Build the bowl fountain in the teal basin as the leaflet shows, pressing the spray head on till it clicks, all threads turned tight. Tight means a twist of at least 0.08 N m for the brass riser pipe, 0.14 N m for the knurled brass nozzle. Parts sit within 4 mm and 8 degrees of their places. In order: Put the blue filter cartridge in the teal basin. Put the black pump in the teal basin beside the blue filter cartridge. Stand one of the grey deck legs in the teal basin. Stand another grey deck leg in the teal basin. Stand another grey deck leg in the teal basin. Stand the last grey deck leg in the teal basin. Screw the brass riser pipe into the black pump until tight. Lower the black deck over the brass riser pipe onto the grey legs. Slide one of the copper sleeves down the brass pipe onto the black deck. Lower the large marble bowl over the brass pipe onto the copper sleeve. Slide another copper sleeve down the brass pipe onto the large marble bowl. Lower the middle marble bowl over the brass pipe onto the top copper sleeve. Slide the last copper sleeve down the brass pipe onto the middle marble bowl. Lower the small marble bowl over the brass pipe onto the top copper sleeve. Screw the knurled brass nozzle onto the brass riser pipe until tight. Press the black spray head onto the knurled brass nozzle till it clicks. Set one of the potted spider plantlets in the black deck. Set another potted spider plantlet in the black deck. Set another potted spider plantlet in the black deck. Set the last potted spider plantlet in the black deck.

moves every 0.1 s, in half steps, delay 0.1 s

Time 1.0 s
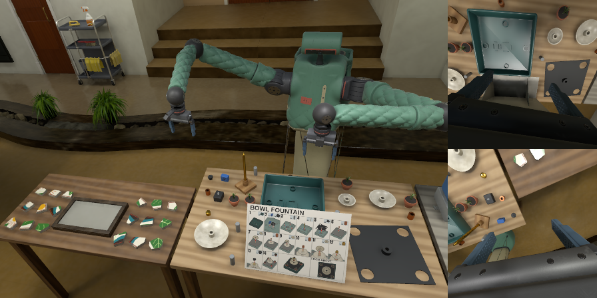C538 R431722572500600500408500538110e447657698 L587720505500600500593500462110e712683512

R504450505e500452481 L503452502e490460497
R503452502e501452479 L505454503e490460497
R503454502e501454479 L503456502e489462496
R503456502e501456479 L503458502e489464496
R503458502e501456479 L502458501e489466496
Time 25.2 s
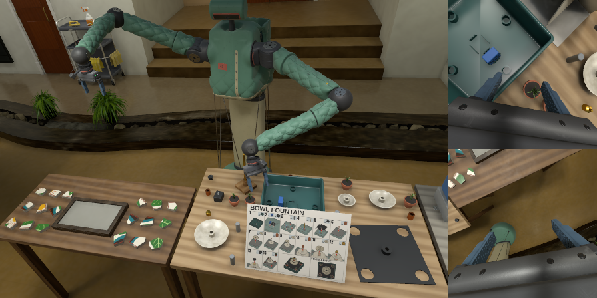C538 R310684627500600500407500538110e326616754 L521783524512591459404500472077e630695582

L442494515506574501500e491490492
L444498516506574501500
L444498516504572500500
L443504518505572499500
L446506517506572497500e466494480
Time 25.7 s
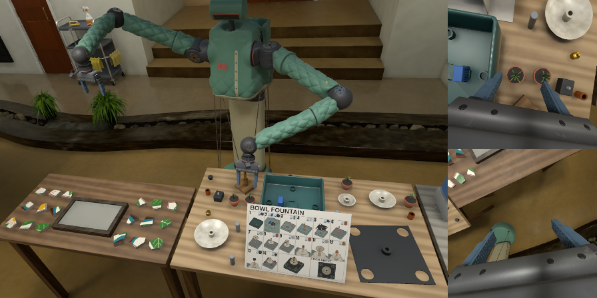C538 R310684627500600500407500538110e326616754 L505783528486593465407500537077e629692581

L448508518505572496500e460492477
L444510520504576498500e457490475
L448514521504574498500
L447516520503574495500
L447520520503572495500
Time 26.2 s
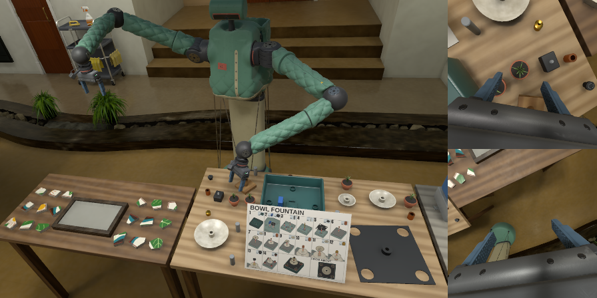C538 R310684627500600500407500538110e326616754 L491786533472595484450500587077e622689576

L446524521503572495500
L447530522500572496500
L447534522499570495500e420520471
L452536518500558496500e422522475
L459534515499546497500e431524480
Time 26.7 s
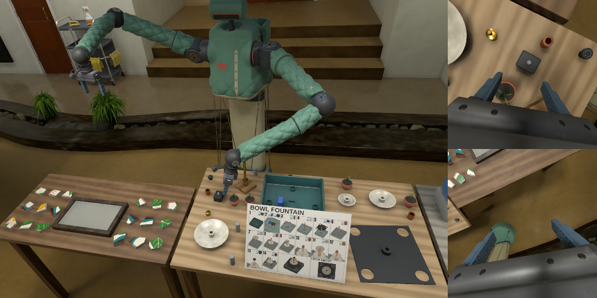C538 R310684627500600500407500538110e326616754 L476794538473596503512500599077e606693570

L472528512499532497500
L483518509498520499500
L495506504500510500500
L501500503
hold
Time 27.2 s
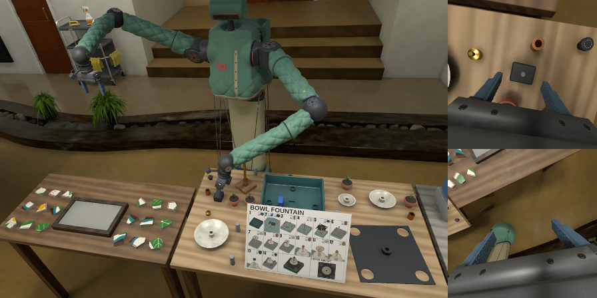C538 R310684627500600500407500538110e326616754 L470800540475597509533500595077e596696567

hold
L498514503
L492532505
L491544507
L492542505
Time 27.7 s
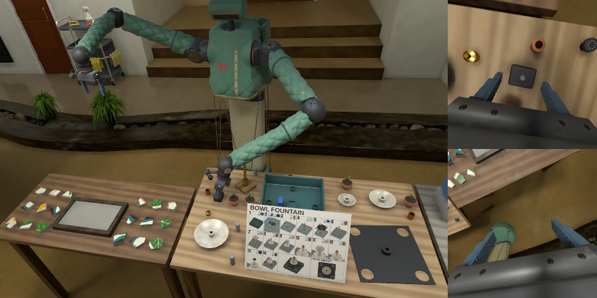C538 R310684627500600500407500538110e326616754 L469805540475597509533500595077e595698567

L495532504
L495520504
L501510503
hold
hold
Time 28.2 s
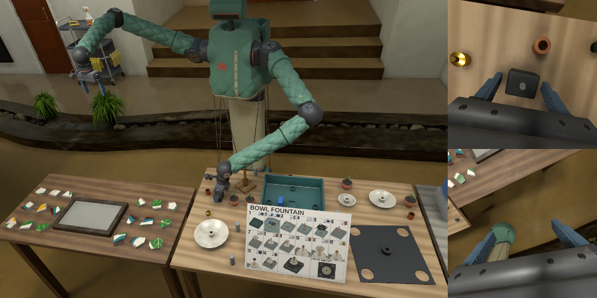C538 R310684627500600500407500538110e326616754 L467812541475597509533500595077e591703567

L502496501498500499470
hold
hold
hold
hold
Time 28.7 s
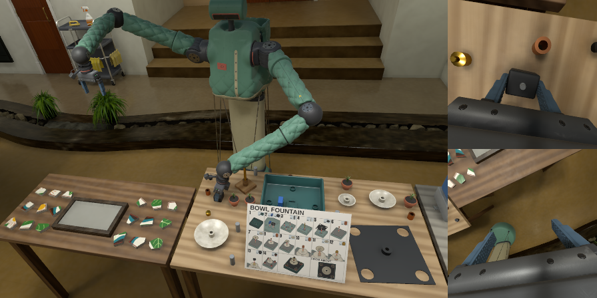C538 R310684627500600500407500538110e326616754 L467812541476597508533500595055e591702567

hold
hold
L502498501500500500490
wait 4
L502478501
L503454499500496500500
L508420498499488502500e514462496
L520398498499480502500e524450498
L543388490500470500500e544446505
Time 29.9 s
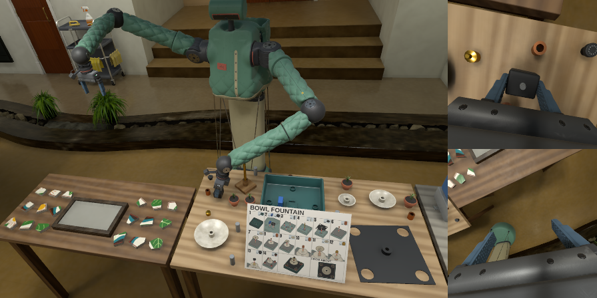C538 R310684627500600500407500538110e326616754 L468801540475597506527501596054e594698567

L567396484500462500500e565452515
L589414478500456500500e576464524
L603430475502450501500e586468532
L614450472502446501500e587474537
L619464471500446500500e581484541
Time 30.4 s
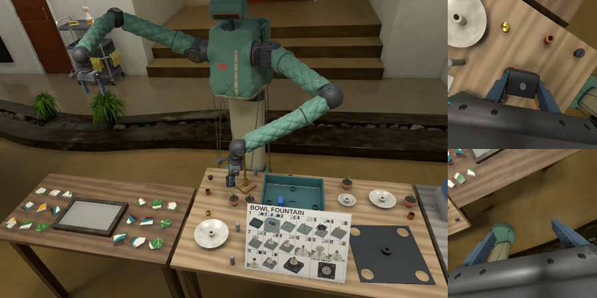C538 R310683627500600500407500538110e326616754 L488778535474597496489501599054e615684572

L625476469500442500500e580490545
L625488469500442500500e575496546
L627500470500442500500e569502545
Re502494478 L627506470500440500500e561502546
L627518470500442500500e557510545
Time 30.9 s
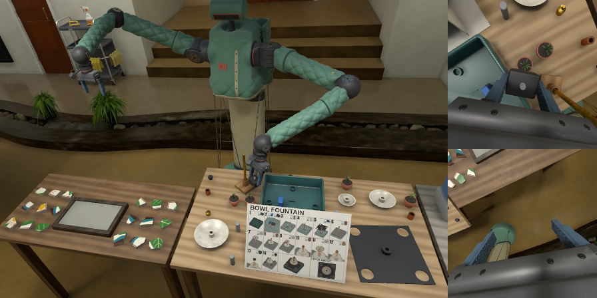C538 R310684627500600500407500538110e326617754 L520775527479596484440500580054e639681586

L625524469500444500500e545502538
L620542473500448500500
L613546474500450500500
L604562478500456500500
L587570482498462499500
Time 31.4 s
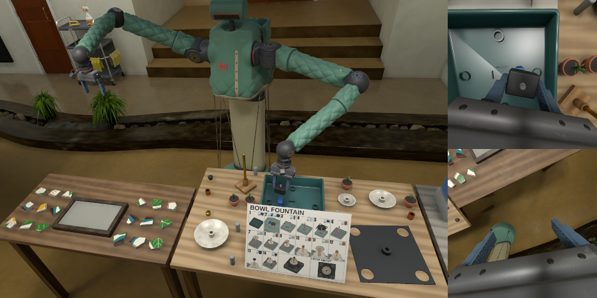C538 R310683627500600500407500538110e326617754 L552785519489597477409500543054e653683598

L562570490498470499500
L536562494500480500500e483518485
L520546498500488500500e479510481
L510528499498492499500e483512485
L503510502e485510486
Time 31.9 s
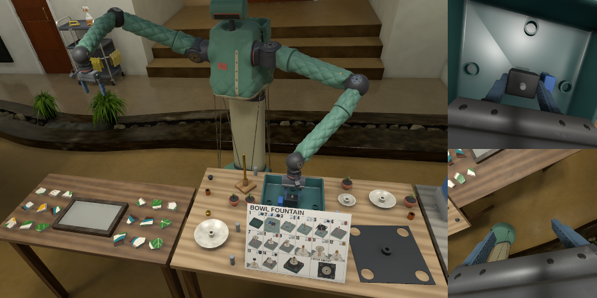C538 R310683627500600500407500538110e326616753 L564802516494597475403500523054e655687600

hold
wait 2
L501496503
hold
hold
L498496503
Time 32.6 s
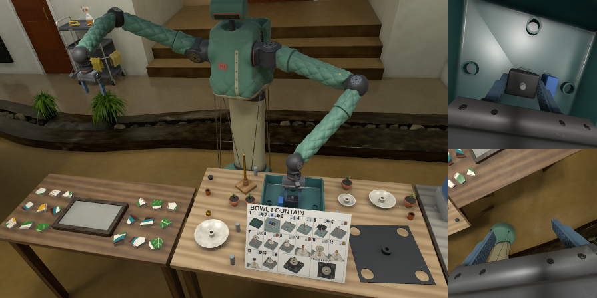C538 R310683627500600500407500538110e326616754 L564803516495597474402500522054e654688600

hold
hold
hold
L501506503
L501516503
L501518503
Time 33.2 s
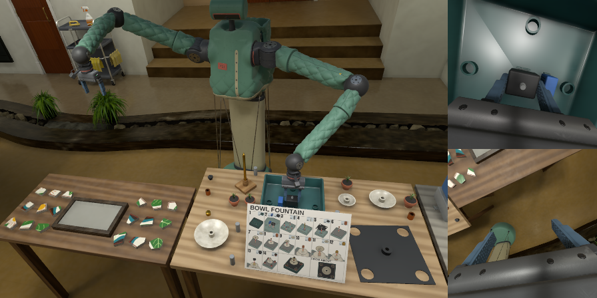C538 R310683627500600500407500538110e326616754 L564803516495597474402500522054e654688600

L502516501
L502512501
L501510503
hold
hold
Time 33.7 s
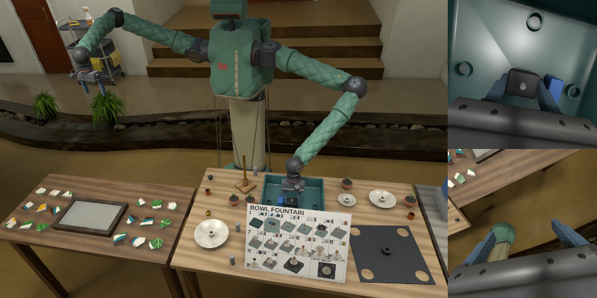C538 R310683627500600500407500538110e326616754 L564808516495597475402500522054e653690598

hold
L502498501500500500511
hold
hold
hold
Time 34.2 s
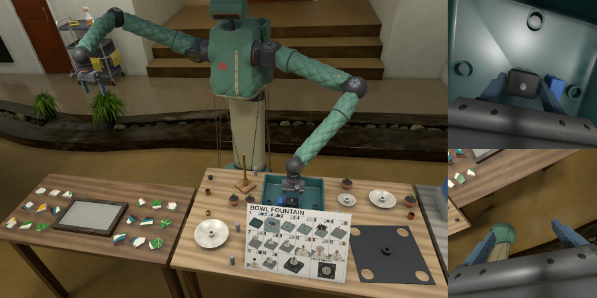C538 R310683627500600500407500538110e326616754 L564809516495597475402500522065e652690598

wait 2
L502478508
L503456515
L500432523
L493418535503500499479
L476418560507500500500e511474509
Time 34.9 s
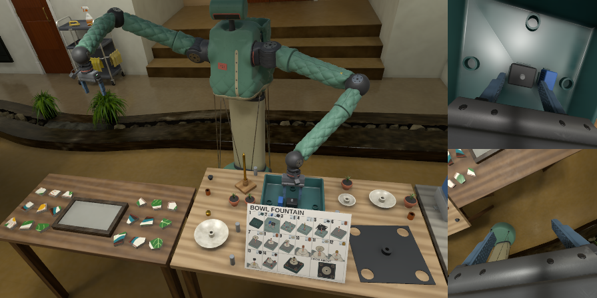C538 R310683627500600500407500538110e326616754 L564799520495597475402500522065e656688602

L457430584510500499500
L439450599511500497500
L433474606514500496500
L426492610515500497500
L426504610515500497500e464510463
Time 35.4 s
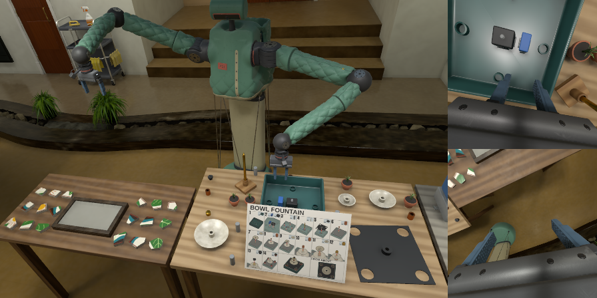C538 R310683627500600500407500538110e326616753 L550785543497599484402500522044e659684604

L426516610515500497500e453512454
L426522610514500496500e446518450
L432528604513500498500e445522451
L436532597512500500500
L448532581510500499500
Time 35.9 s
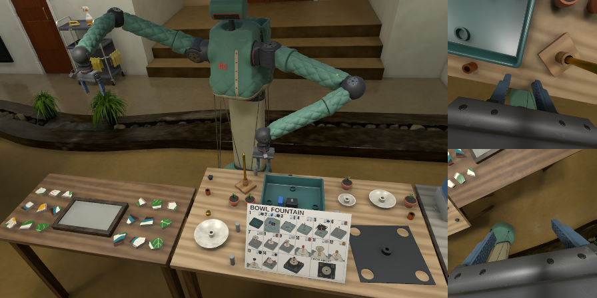C538 R310684627500600500407500538110e326616753 L532791571499600495402500522044e649687594

L459530566
L472522544503500499500
L483514529
L495504513502500501500
hold
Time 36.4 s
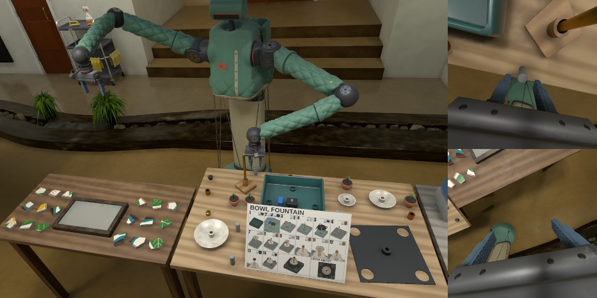C538 R310684627500600500407500538110e326616753 L523797584500600499402500522044e640694588

hold
L502498501
hold
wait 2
L504500500
hold
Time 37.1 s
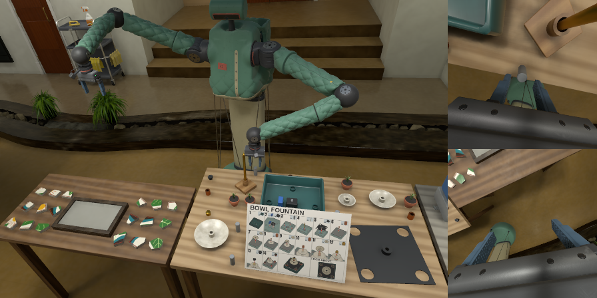C538 R310684627500600500407500538110e326616754 L523797584500600500402500522044e639694588

hold
hold
L501514503
L501530503e481512489
L501542503e478516487
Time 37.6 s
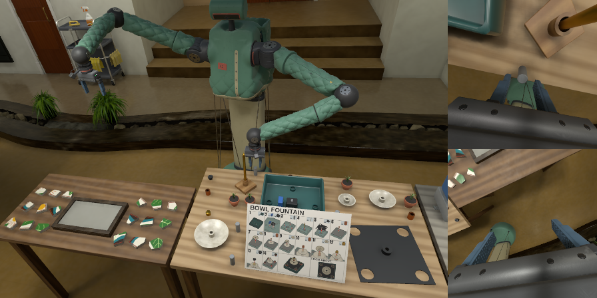C538 R310684627500600500407500538110e326616754 L523800584500600500402500522044e639694588

L500540500
L502532501
L503520502
L503510502
hold
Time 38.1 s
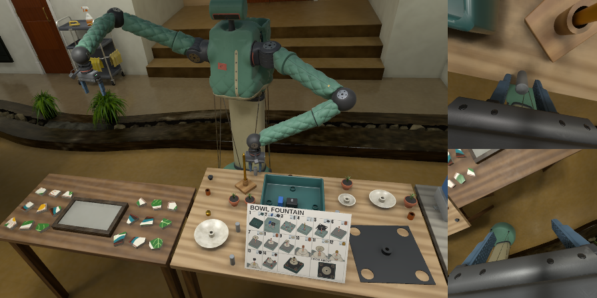C538 R310684627500600500407500538110e326616753 L523808584500600500402500522044e637698587

hold
L502498501500500500469
hold
hold
hold
hold
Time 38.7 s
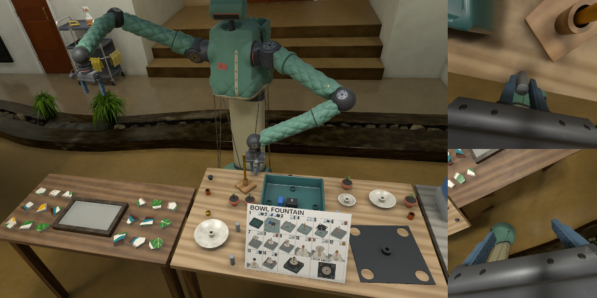C538 R310684627500600500407500538110e326616753 L522809584500600500402500522021e636698586

hold
hold
L502498501500500500490
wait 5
L502476501
L503448499
L509414496e518460506
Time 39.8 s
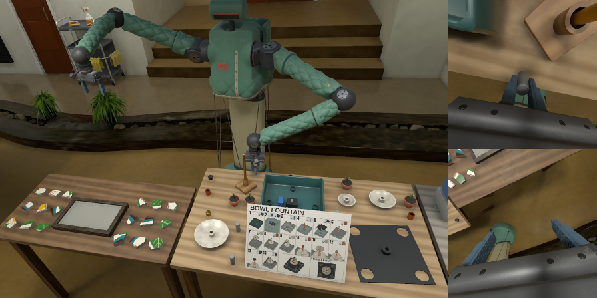C538 R310684627500600500407500538110e326616754 L522806584500600500402500522021e637698587

L518392492e531448514
L534380478e545444526
L552386463e554450539
L572408445e558458548
L589432432e564466556
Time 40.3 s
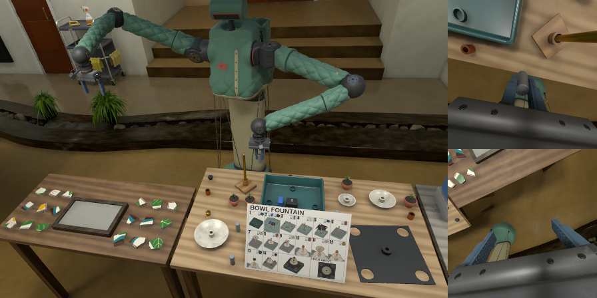C538 R310684627500600500407500538110e326616754 L530778578500600500402500522021e648685594

L601464423
L605492420
L606520419
L600544424
L586570437e505508508
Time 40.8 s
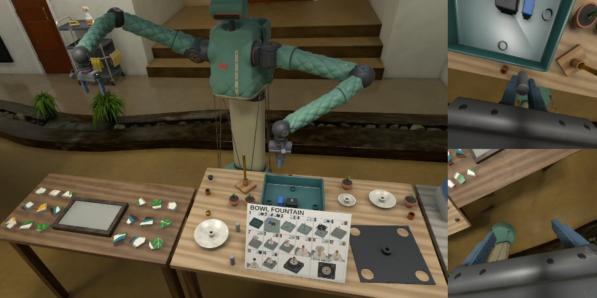C538 R310683627500600500407500538110e326616753 L556775557500600500402499522021e664681610

L571586447
L547586463
L528578480
L514558492
L506536497
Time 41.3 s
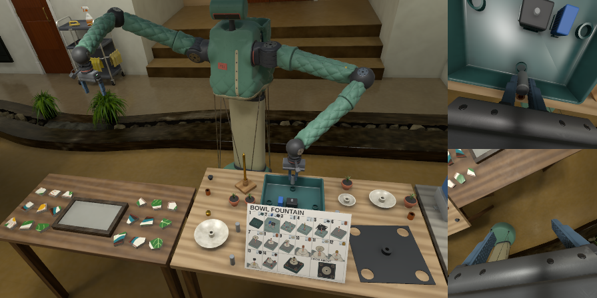C538 R310683627500600500407500538110e326616753 L570796546500600500402500522021e665684611

L502514501
L501502503
hold
hold
hold
hold
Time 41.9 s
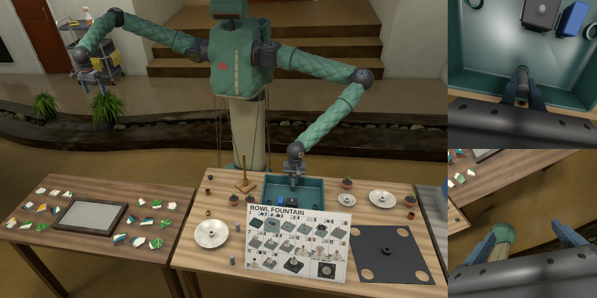C538 R310683627500600500407500538110e326616753 L571799546500600500402500522021e664685610

L499496502
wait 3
L501508503
L501518503
L499522502
L499520502
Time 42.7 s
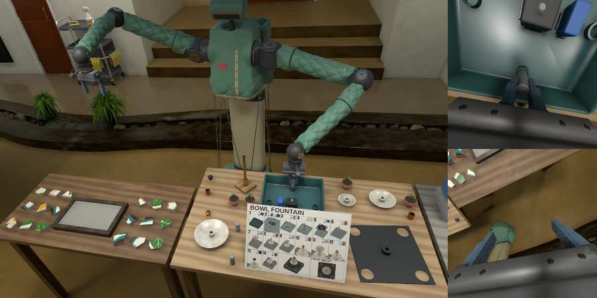C538 R310683627500600500407500538110e326616753 L571801546500600500402500522021e663686609

L501516503
L501512503
hold
L502500501
hold
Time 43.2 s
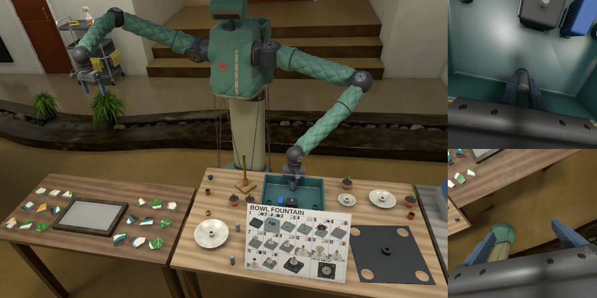C538 R310683627500600500407500538110e326616753 L570806546500600500402500522021e662688608

hold
L501498503500500500512
hold
hold
hold
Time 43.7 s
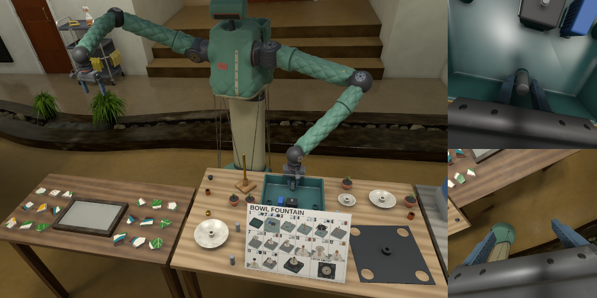C538 R310683627500600500407500538110e326616753 L570806546500600500402500522033e662688608

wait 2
L502478501e493492491
L502456501
L502430497500502500500
L509416493500504500511
L526414471500510500500
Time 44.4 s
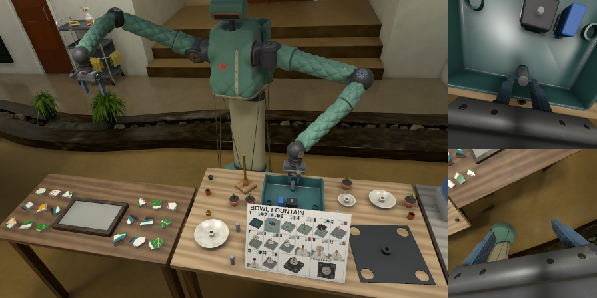C538 R310683627500600500407500538110e326616753 L571796546500600500403500523033e664685610

L547426449500516500500
L564450424500522500500
L575476412500526500500e491494488
L579496405500528500500e480498474
L579508405500530500500e476502470
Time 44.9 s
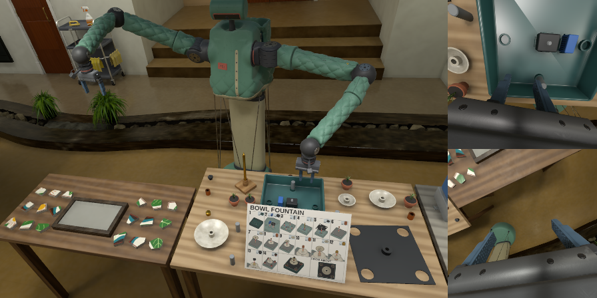C538 R310683627500600500407500538110e326616753 L586783528499600500408500540044e667681614

L579520410500528500500e472504465
L578528411498528499500
L575534412498526499500
L567538421498522499500
L555536435498516499500
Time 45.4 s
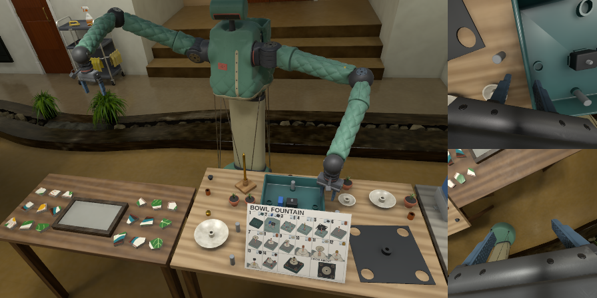C538 R310683627500600500407500538110e326616753 L606790504499600501421499561044e662683607

L545534448498512499500
L529524466498508499500
L516514481
L509504493
hold
